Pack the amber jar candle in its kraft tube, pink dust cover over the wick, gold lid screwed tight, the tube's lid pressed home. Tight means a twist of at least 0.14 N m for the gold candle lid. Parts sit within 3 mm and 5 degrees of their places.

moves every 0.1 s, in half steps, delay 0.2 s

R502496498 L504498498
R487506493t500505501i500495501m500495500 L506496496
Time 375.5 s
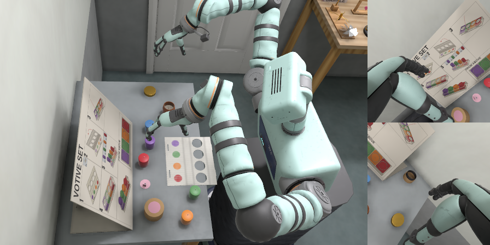C554 R512708477500600500401500486081t513490603i518589604m503590605e599672517 L511687375500600500599500515081t513510603i518411604m503410605e559662310

R463520483500498500500 L509492491
R436536471500494500500i500495501m500495500 L515486483
R415548465500492500500t500502500i500499500m500499500 L520482474
R403554463500492502500t500509501i500495501m500498500e341652518 L526478468
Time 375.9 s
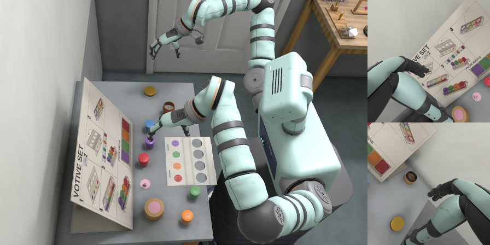C554 R504713473501600500401501483077t513494604i518584605m503585605e587677520 L513686373500600500599500515081t513510603i518411604m503410605e561661308

R399558462500492502500t500502500i500498500m500497500 L531472461
R400558454500490502500t500507501i500496501 L537468457
R402556451500488504500t500513501i500492501m500494500 L540468453
R402558453502488504500t500498500i500501500m500499500 L541468455
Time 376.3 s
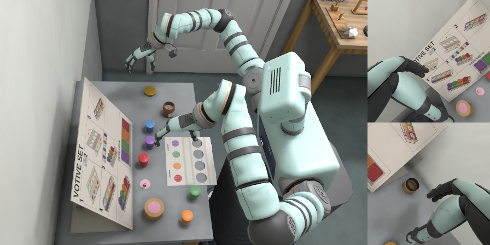C554 R481726466502600499403501477069t513499605i518580606m503582605e556705519 L519681366500600500599500514081t513510603i518411604m503410605e567659302

R402562455502490504500t500494499i500503499m500501500 L537470457
R403562459502490502500 L533472461
R407562461502490502500 L530476468
R425554468500494504500 L524480474
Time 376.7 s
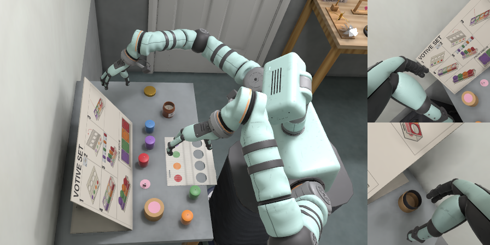C554 R459740456502600500405502469070t513499605i518581606m503581605e538719504 L526675357500600500599500514081t513510603i518411604m503410605e575658295

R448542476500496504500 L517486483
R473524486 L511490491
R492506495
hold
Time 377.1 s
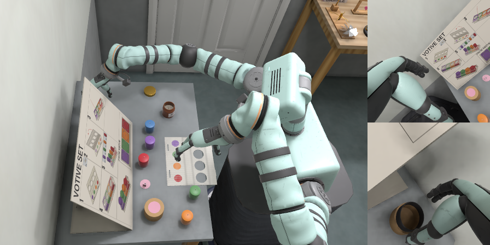C554 R447750451501600500406501466072t513497604i518581605m503582605e531725493 L530672353500600500599500514081t513510603i518411604m503410605e579658292

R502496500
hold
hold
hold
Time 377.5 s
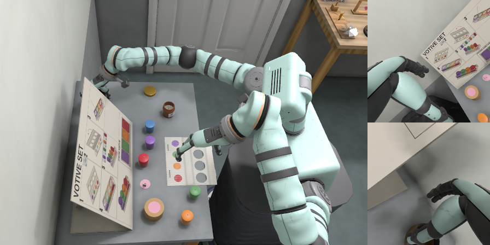C554 R447750451500600500406500466072t513497604i518581605m503582605e531725493 L530672353500600500599500515081t513510603i518411604m503410605e579658292

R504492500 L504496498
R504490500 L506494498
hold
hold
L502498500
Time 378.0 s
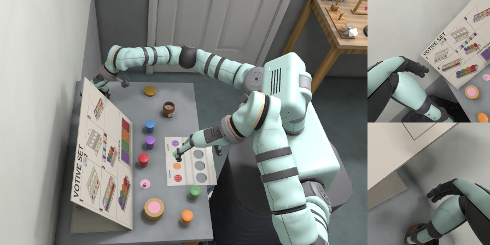C554 R447749451500600500406500466072t513497604i518581605m503582605e531725493 L530672352500600500599500515081t513510603i518411604m503410605e579658292

hold
R498498522500510500500
R494498549500522502500
R495498559500526502500
R494498555500524500500
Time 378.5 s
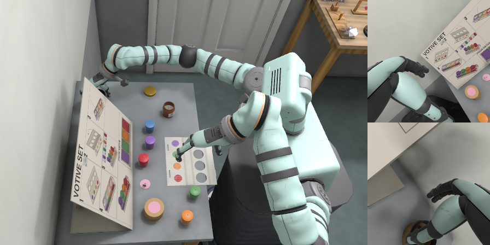C554 R446750456500600500404500473072t513497604i518581605m503582605e532725495 L530672352500600500599500515081t513510603i518411604m503410605e579658292

R497498536500516500500
hold
hold
hold
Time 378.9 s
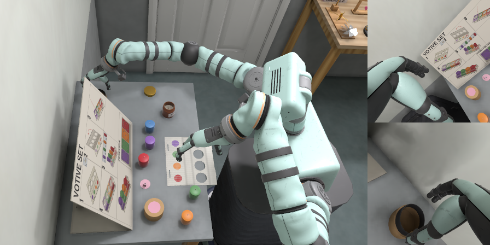C554 R445750464500600500401500485072t513497604i518581605m503582605e533724497 L530672353500600500599500515081t513510603i518411604m503410605e579658292

hold
hold
R502520500502502500500
R502540502
R502544502
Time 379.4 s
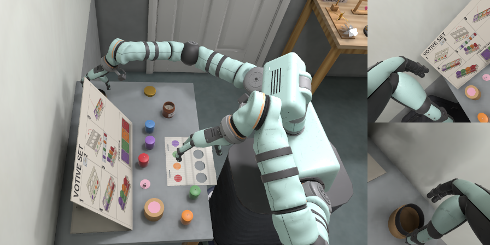C554 R445750464500600500401500485072t513497604i518581605m503582605e534725497 L530672352500600500599500515081t513510603i518411604m503410605e579658292

R502536502t500503500i500498500m500497500
R502520500t500509500i500492500m500492500
R502506500t500512500i500489500m500488500
Rt500512500i500489500m500488500
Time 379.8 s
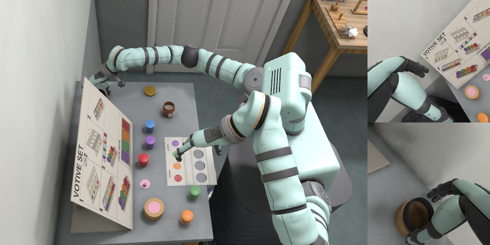C554 R444760465500600500401500486069t513499604i518580606m503580605e535728497 L530672352500600500599500515081t513510603i518411604m503410605e579658292

R504496498t500503500i500499500m500499500
Rt500506500i500498500m500501500
Rt501511500i500495500m500500499
R502492500t501512500i500493500m500497500
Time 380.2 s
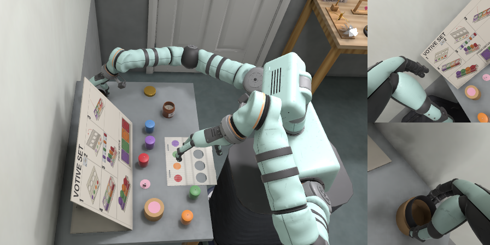C554 R444760464500600501401500486054t513506605i518573606m503572605e535729497 L530672352500600500599500515081t513510603i518411604m503410605e579658292

R506478498500498500500t501512499i500491499m500495499
R518466497500492500500i499490500
R548464492500476500500m500495500
R579470486500458500500t501512499
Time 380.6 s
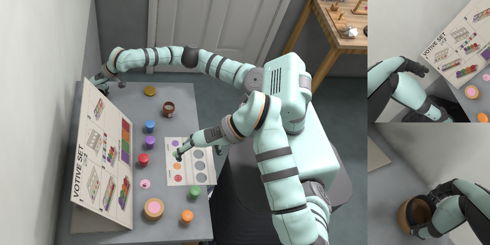C554 R445758464500600501401500484051t513508605i518572605m503572605e535727499 L530672352500600500599500515081t513510603i518411604m503410605e579658292

R607476484500440500500m500496500
R621480481498426498500
R623484478498422498500
R617488479500430498500
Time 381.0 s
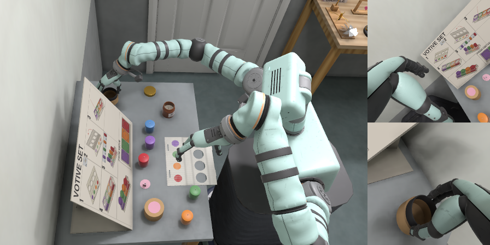C554 R463753461499600501413500451051t513508605i517572606m503571605e547725511 L530672353500600500599500514081t513510603i518411604m503410605e579658292

R593492483500448498500
R565494489498466496500e523502514
R538494493e510506505
R514496497500496498500
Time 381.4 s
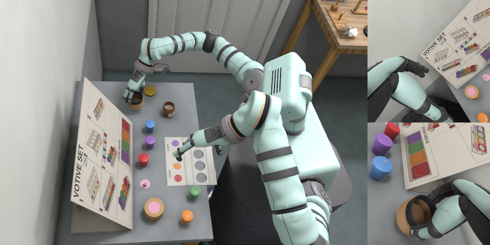C554 R485751457499600501443500418051t513508605i517572606m503571605e556723518 L530672352500600500599500515081t513510603i518411604m503410605e579658292

hold
hold
R502520500
R504542500
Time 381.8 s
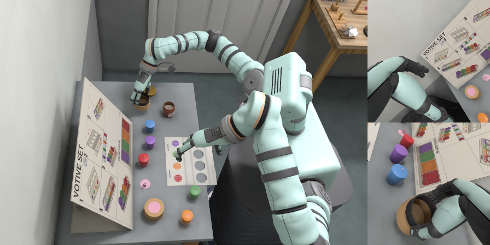C554 R488751457500600500447500415051t513508605i517572606m503571605e557724519 L530672352500600500599500515081t513510603i518411604m503410605e579658292

R504544500t500512499
R502532500
R502516498
hold
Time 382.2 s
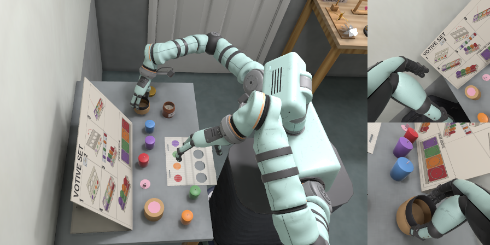C554 R488759457500600500447500415051t513508605i517572606m503571605e558729519 L530672353500600500599500515081t513510603i518411604m503410605e579658292

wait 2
R502496500t500506500i500496500m500498500
Rt500499500i500499500m500499500
Ri500501500m500501500
Rt500499500i500502500m500502500
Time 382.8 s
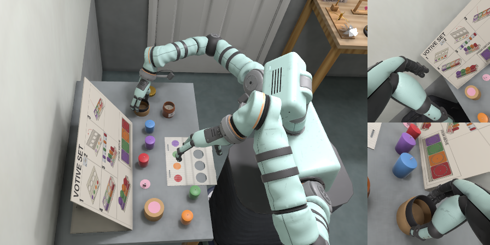C554 R488760457500600500447500415053t512506605i517572606m503571605e558729519 L530672353500600500599500515081t513510603i518411604m503410605e579658292

Rt500499500i500503500m500503500
R502494500t500498500i500503500m500503500
R502490500t500491500i500509500m500509500
R502486498t500492500i500507500
R502474498i500503500
R504460500
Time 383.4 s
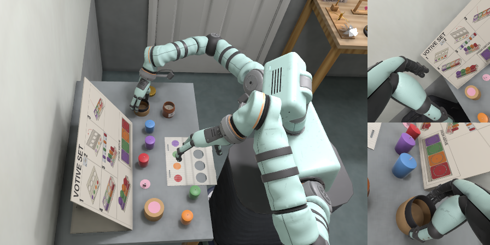C554 R488759457500600500447500415066t512501605i517580606m503578606e558728519 L530672353500600500599500515081t513510603i518411604m503410605e579658292

R504452500
R502452498
R502460498i500501500
R502470500i500501499
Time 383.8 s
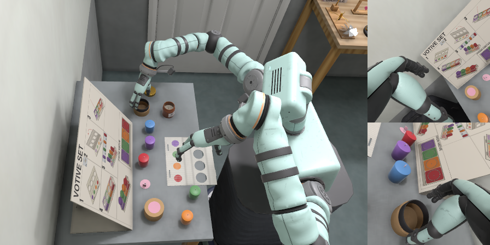C554 R488751457500600500447500415072t512497605i517581606m503582605e557723519 L530672353500600500599500515081t513510603i518411604m503410605e579658292

R502484500
hold
hold
hold
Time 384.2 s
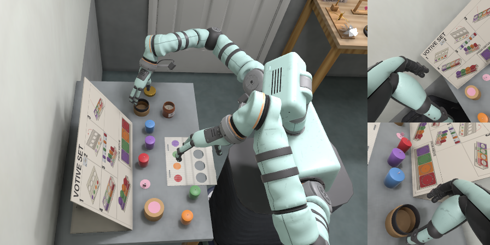C554 R488747457500600500447500415072t512497605i517582605m503582605e556721519 L530672353500600500599500515081t513510603i518411604m503410605e579658292

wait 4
R534498495t500505500i500494500m500496500
R568498493
R596498495i500494500m500495500e565470535
R608498494t500504500m500495500e575464534
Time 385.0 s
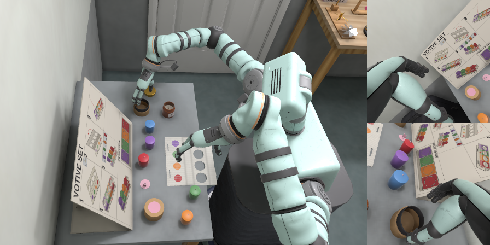C554 R495747456500600500447500415065t512500605i517577605m503579605e561719522 L530672353500600500599500514081t513510603i518411604m503410605e579658292

R594498493i500496500m500499499
R570498495t500501500i500499500m500498500
R538500497t500502500i500498500
Rt500501500i500501500
